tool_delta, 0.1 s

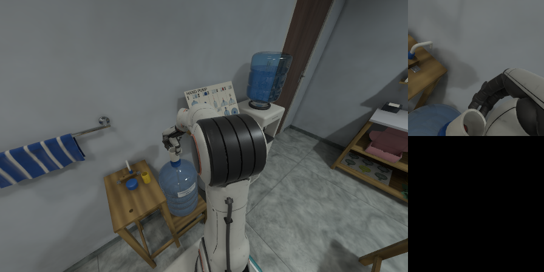R -183 557 609, 1 100 0, -72 1 69, 48, tips 22 33 176, 34 102 178, 8 101 177, -14 60 79, -31 59 72. Base. Camera 698, 0 60 80, 100 0 0

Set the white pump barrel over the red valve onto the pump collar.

R501500505500500500485t503538488i497478494m500482495r500500500l501500500 B500500500
